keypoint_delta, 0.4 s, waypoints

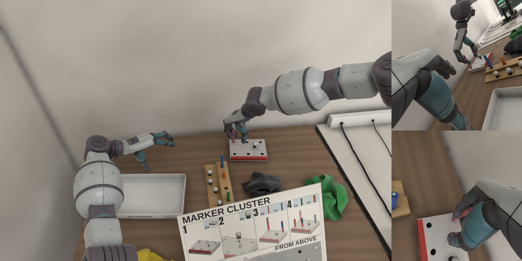R 132 850 893, 20 98 -1, -70 15 70, 34, tips 22 31 153, 30 86 154, 6 85 154. L -199 811 771, 42 87 26, -74 49 -46, 119, tips 21 14 152, 30 -130 154, 6 -130 154. Base. Camera 931, -4 66 75, 100 6 0

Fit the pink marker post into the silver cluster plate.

R500497499497500503503499497i496499500m503498500 L500500500t500500500m500500500 B500500500
